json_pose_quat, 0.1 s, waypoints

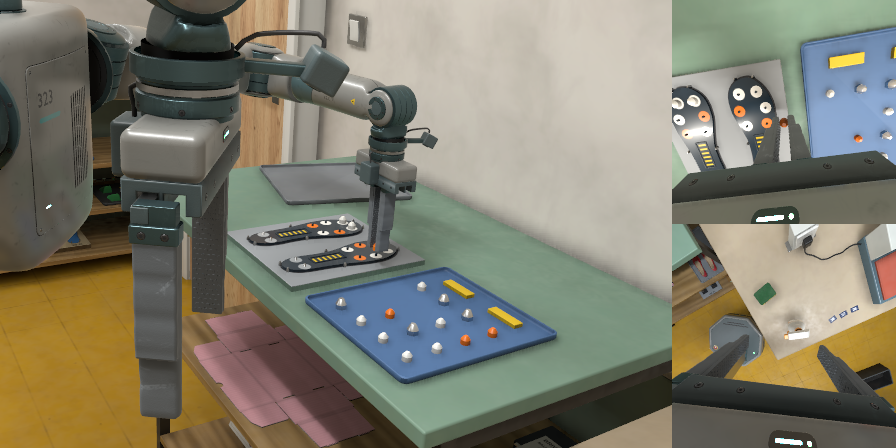R 394 -455 321, 0 0 -100, 0 -100 0, 128. L 551 401 62, 0 0 -100, 57 -82 0, 15. Base. Camera 503 -920 595, -2 93 -36, 100 5 7
{"right": {"position": [0.394, -0.455, 0.321], "rotation": [0.001, -1.000, 0.000, 0.001], "gripper": 0.128}, "left": {"position": [0.551, 0.401, 0.062], "rotation": [0.001, -0.955, -0.298, 0.000], "gripper": 0.015}, "base": [0.000, 0.000, 0.000]}

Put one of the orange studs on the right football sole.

{"right": {"position": [0.394, -0.456, 0.321]}, "left": {"position": [0.516, 0.480, 0.062], "rotation": [0.003, -0.954, -0.301, 0.002], "gripper": 0.000}}
